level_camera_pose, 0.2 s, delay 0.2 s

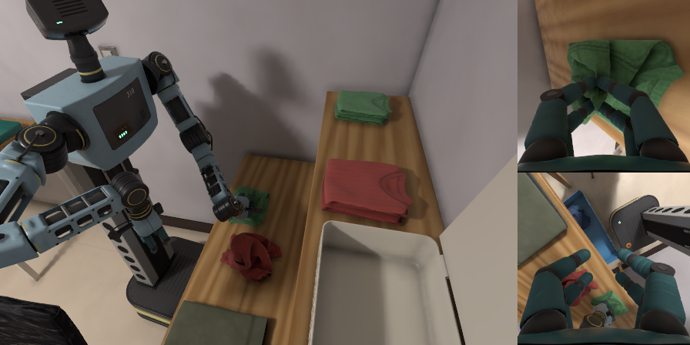R -333 695 486, -3 100 4, -70 -5 71, 33, tips 18 -24 131, 19 25 131, -19 24 131, -19 -24 131. L -84 882 764, 26 72 65, -15 69 -71, 0, tips 18 -1 130, 19 -16 131, -19 -18 130, -19 -3 127. Base. Camera 921, -3 67 74, 100 5 0
R417674371497600504430495571033t500500500i500500500m500500500r500500500 L479720441526572565485569429000t500500500i500500500m500500500r500500500 B500500500

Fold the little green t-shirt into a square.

L479721440525572565485569430000t500476483i500539475m500534480r500472476
